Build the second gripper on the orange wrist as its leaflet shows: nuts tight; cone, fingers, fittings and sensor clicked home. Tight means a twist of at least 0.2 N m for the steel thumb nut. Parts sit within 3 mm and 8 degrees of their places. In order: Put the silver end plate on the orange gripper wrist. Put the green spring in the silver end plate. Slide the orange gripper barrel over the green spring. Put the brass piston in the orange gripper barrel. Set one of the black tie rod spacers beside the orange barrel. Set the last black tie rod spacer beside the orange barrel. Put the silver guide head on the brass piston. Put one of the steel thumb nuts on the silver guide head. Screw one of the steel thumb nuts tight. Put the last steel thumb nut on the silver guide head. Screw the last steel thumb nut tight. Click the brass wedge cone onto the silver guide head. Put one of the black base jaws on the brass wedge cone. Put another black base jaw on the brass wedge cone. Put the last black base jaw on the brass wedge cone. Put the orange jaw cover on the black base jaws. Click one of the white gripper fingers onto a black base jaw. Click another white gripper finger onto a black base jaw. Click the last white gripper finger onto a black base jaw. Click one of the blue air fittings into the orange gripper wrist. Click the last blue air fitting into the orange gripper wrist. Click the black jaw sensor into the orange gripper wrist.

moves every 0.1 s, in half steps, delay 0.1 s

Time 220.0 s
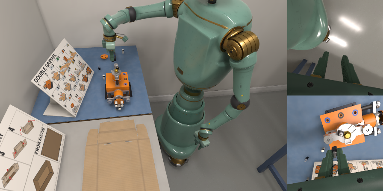C546 R463657473500600500512500401011e487615540 L612792407500600500542499409030e637670408

R503524470e505524471
R502526488
R499516497499500502500
R500504500
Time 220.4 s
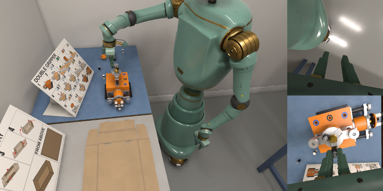C546 R464661465500600500513500401011e487618532 L612792407500600500542499409030e637670408

hold
hold
R501502503
R501506503500502500500
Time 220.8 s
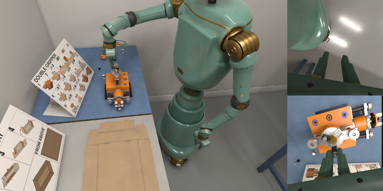C546 R464662465500600500513500401011e488618532 L612792407500600500542499409030e637670408

R502510501
R502514501
R502516501
R500514500
